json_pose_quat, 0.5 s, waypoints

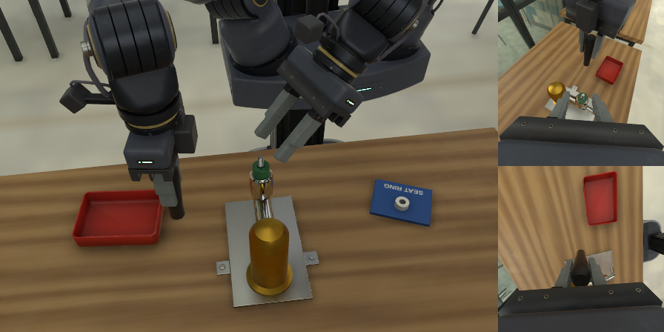R 554 -361 189, 0 1 -100, -98 21 0, 30. L 518 -214 212, 23 -66 -71, -94 -33 0, 43. Camera 973 -305 658, -68 8 -73, 16 99 -4
{"right": {"position": [0.554, -0.361, 0.189], "rotation": [0.002, -0.629, 0.778, 0.003], "gripper": 0.030}, "left": {"position": [0.518, -0.214, 0.212], "rotation": [0.220, 0.754, -0.536, 0.309], "gripper": 0.043}}

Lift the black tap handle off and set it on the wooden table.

{"right": {"position": [0.569, -0.419, 0.107], "rotation": [0.000, -0.479, 0.878, 0.000], "gripper": 0.020}, "left": {"position": [0.519, -0.234, 0.212], "rotation": [0.218, 0.756, -0.535, 0.307]}}
